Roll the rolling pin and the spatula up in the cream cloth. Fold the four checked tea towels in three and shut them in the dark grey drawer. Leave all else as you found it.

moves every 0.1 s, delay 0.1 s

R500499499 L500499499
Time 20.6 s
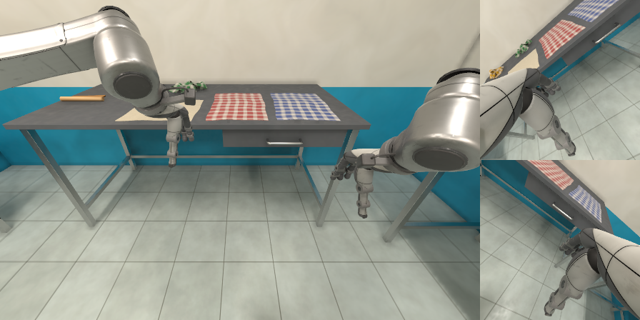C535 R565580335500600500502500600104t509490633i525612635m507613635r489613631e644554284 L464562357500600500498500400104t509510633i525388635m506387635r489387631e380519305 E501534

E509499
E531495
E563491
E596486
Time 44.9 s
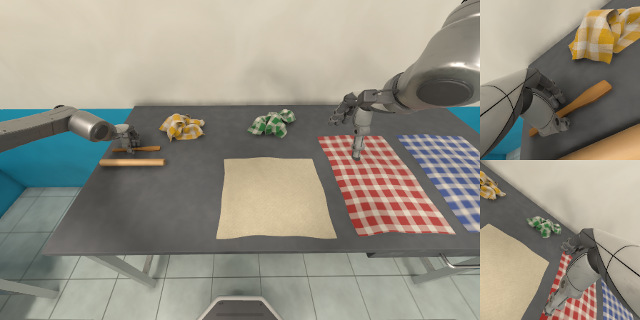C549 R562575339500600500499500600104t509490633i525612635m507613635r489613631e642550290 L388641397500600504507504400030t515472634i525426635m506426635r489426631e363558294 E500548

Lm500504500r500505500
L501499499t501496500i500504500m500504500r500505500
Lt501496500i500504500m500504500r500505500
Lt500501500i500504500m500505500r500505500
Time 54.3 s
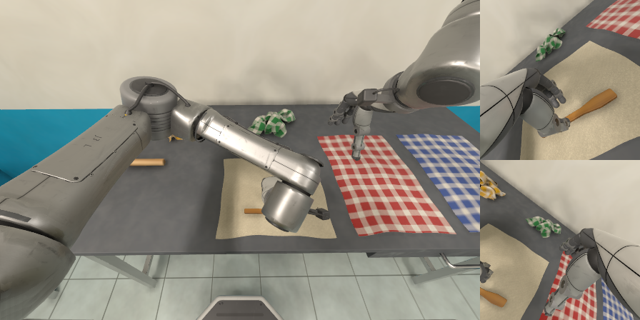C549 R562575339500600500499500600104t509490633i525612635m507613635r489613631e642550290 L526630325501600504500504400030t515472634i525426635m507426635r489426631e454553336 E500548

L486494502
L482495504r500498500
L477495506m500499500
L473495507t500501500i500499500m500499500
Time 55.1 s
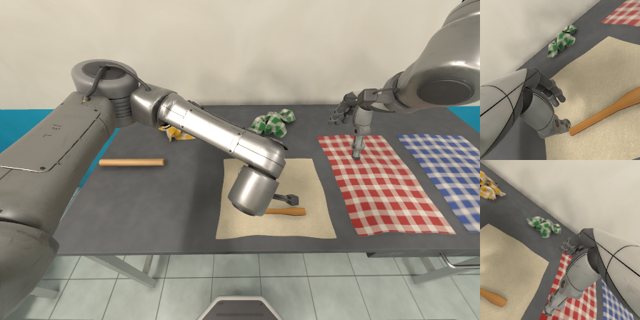C549 R562575339500600500499500600104t509490633i525612635m507613635r489613631e642550290 L509625330500600504501504400036t514475634i525423635m507423635r489423631e435546337 E500548

L457496513i500499500
L455496514t500502500i500499500m500499500r500498500
L453496516i500499500
L451497516i500498500m500498500
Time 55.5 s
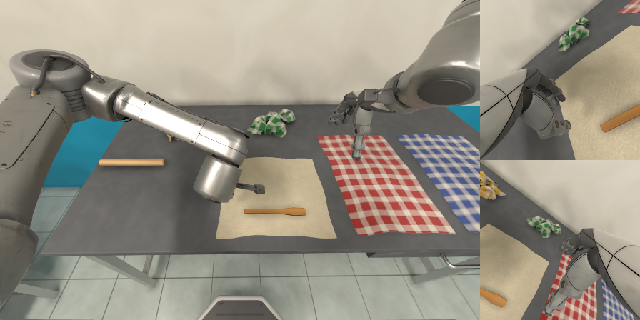C549 R562575339500600500499500600104t509490633i525612635m507613635r489613631e642550290 L491624336500600504501504400039t514477634i525422635m507422635r489421631e415541333 E500548

L450497516
L450497517t500502500m500498500r500499500
L449497517
L449498517i500499500r500498500
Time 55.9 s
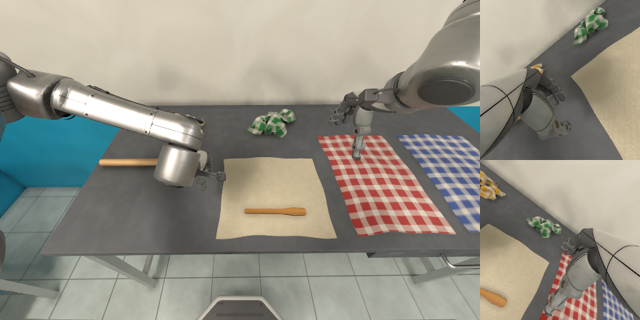C549 R562575339500600500499500600104t509490633i525612635m507613635r489613631e642550290 L470623344500600504501504400042t514478634i525420635m507420635r489420631e392535322 E500548

L449498517
L450498518500499500500t500502500i500498500m500499500r500498500
L451498518
L452498518i500498500m500498500
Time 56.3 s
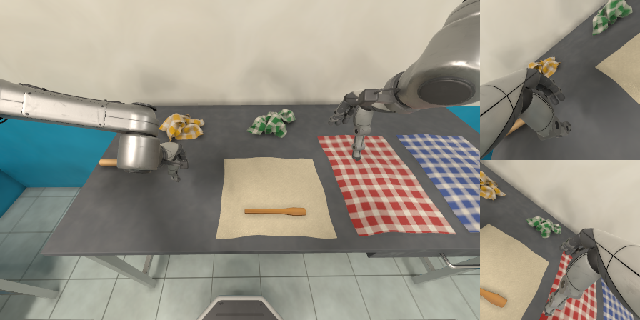C549 R563575339500600500499500600104t509490633i525612635m507613635r489613631e642550290 L448622352500600503501503400045t514480634i525419635m507419635r489418631e374530306 E500548

L454498517r500499500
L455498517t500502500m499498500r500498500
L458499516e488493480
L460499515i500499500m500499500
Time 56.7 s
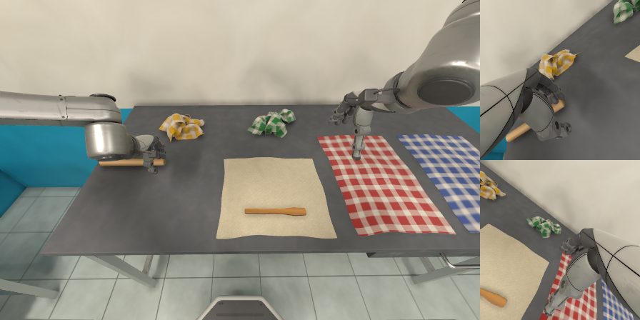C549 R563575339500600500499500600104t509490633i525612635m507613635r489613631e642550290 L428622360500600503502503400048t513481634i525417635m507417635r489416631e364528293 E500548

L464498515
L467499514
L468503515
L469508515
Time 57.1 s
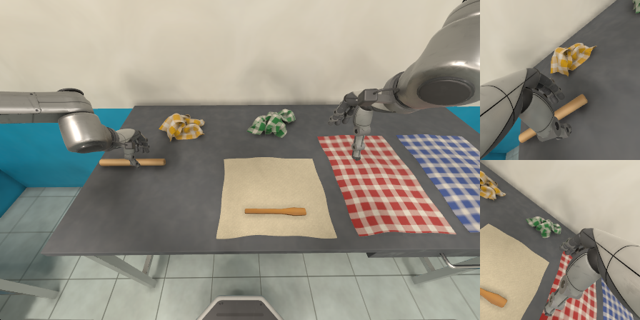C549 R563575339500600500499500600104t509490633i525612635m507613635r489613631e643550290 L412622366500600503502503400051t513483634i525416635m507416635r489415631e360526286 E500548

L470512515
L472516514
L477515512
L483511509
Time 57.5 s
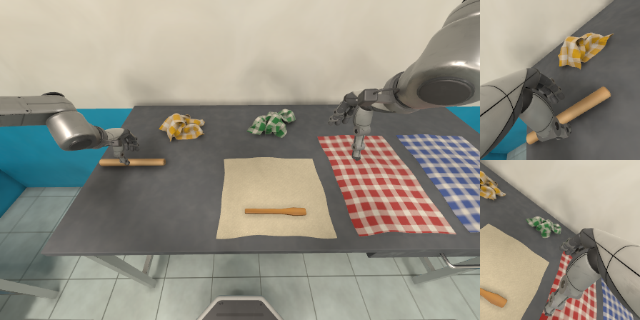C549 R563575339500600500499500600104t509490633i525612635m507613635r489613631e643550290 L399627373500600503502503400051t513483634i525416635m507416635r489415631e360528286 E500548

L491506504e503502506
hold
hold
hold
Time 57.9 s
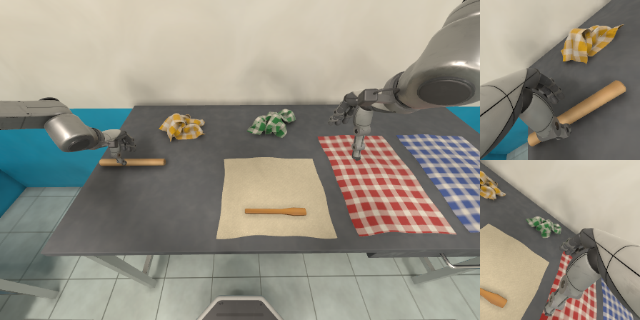C549 R563575339500600500499500600104t509490633i525612635m507613635r489613631e643550290 L394631376500600504502504400051t513483634i525416635m507416635r489415631e360529288 E500548

L500499499
hold
L500502499t500498500i500501500r500501500
L501508499t500493500i499503500m500502500
L501512499t500498500m500503500r500503500
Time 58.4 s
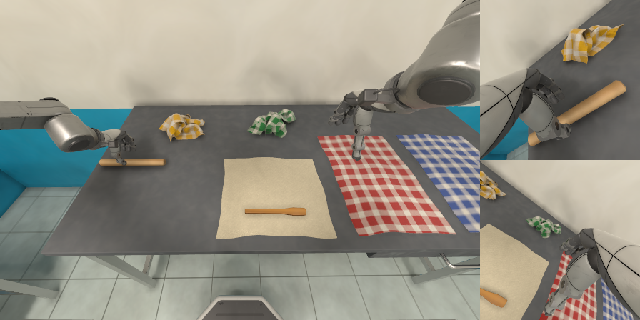C549 R563575339500600500499500600104t509490633i525612635m507613635r489613631e643550290 L394631376500600504502504400050t513482634i525416635m507416635r489415631e360530288 E500548

L500513499t500497500m500502500
L500513499t500501500r500501500
L500512499r500502500
L500509499t500495500i500503500m500502500
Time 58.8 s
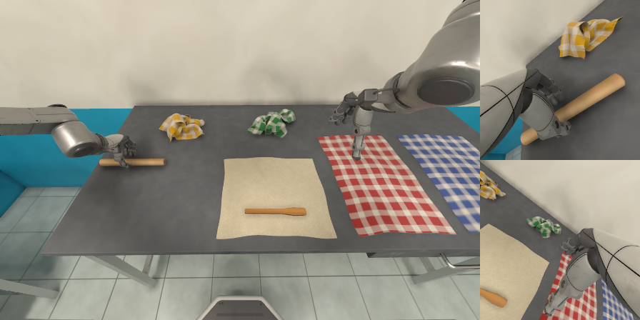C549 R563575339500600500499500600104t509490633i525612635m507613635r489613631e643550290 L394637376500600503502503400044t514478634i524419635m507418635r489418631e361533290 E500548

Lt501490499i500506500m500503500
Lt500501500i501500500m500501500
Lt499504500i501498500
Lt500501501i500502500m500503500r500503500
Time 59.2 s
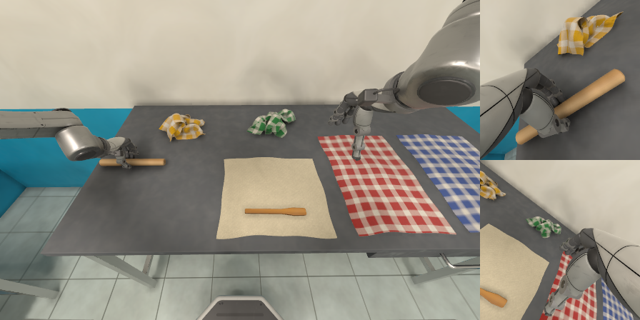C549 R563575339500600500499500600104t509490633i525612635m507613635r489613631e643550290 L394640376500600504502504400035t515473633i525423635m507420635r489420631e361535290 E500548

Lm500505500r500505500
Lt501496500i500504500r500505500
L501499499t501496500i500504500m500505500r500505500
Lt501496500i500504500m500505500r500505500
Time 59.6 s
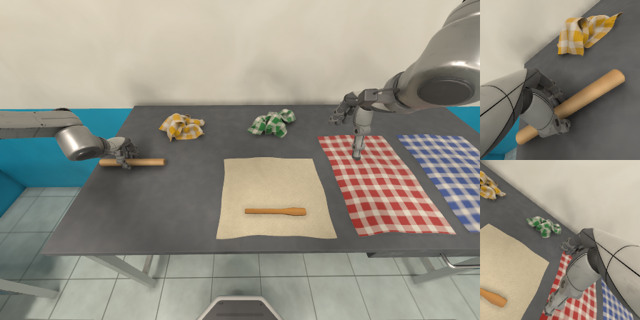C549 R563575339500600500499500600104t509490633i525612635m507613635r489613631e643550290 L394640376500600504502504400034t515474634i525425635m507424635r489424631e361535291 E500548

Li500504500m500505500r500505500
Lt501497500i500504500m500505500r500505500
Lt500501500i500504500m500499500r500505500
Lt500498500i500501500m500501500r499500500
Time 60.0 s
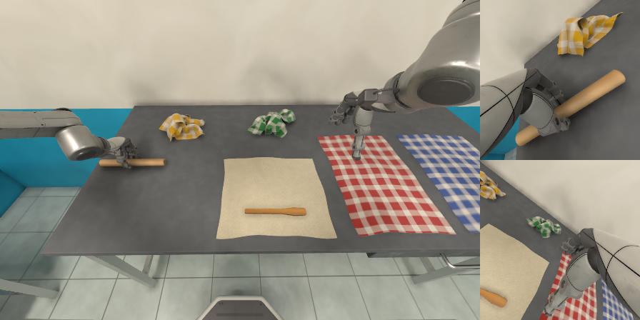C549 R563575339500600500499500600104t509490633i525612635m507613635r489613631e643550290 L394640376500600504502504400026t515472634i525429635m507429636r489430631e361535291 E500548

Lt501491498i500502499m500502499r500501500
Lt502485496i499505498m500504498r500502499
Lt501484496i499507498m500504498
Lt501485496m500505498
Lt501486497m500505499
